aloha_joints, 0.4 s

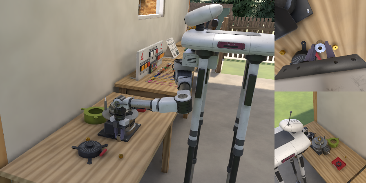R joints -107 84 100 110 100 83 97, 529 361 90, 1 1 -100, -98 21 -1, 31. Torso joints 668. Base. Camera -17 1576 850, 32 -89 -33, -94 -35 3
[-1.868, 1.460, 1.743, 1.925, 1.746, 1.442, 1.701, 0.28, 0.668, 0.000, 0.000, 0.000]

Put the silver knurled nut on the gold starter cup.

[-1.848, 1.590, 1.528, 1.995, 1.537, 1.597, 1.257, 0.17, 0.668, 0.000, 0.000, 0.000]
